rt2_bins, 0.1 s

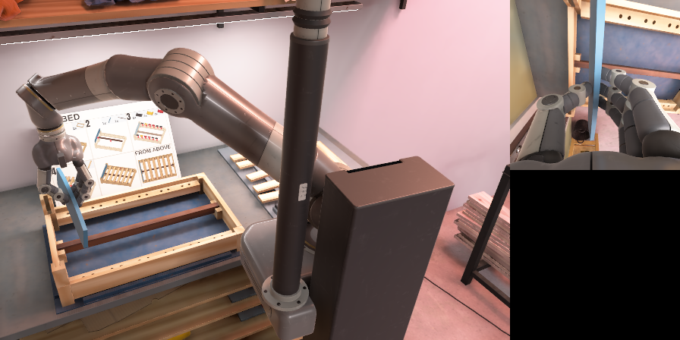R 462 534 216, 0 -4 -100, 18 -98 4, 5, tips 0 -16 176, 30 12 178, 0 12 178, -30 12 178. Base. Camera -590 444 919, 78 -32 -54, -36 -93 3

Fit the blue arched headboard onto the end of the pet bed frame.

0 126 140 127 128 127 123 255 128 128 128 128 128 128 128 128 128 128 128 128 128 128 128
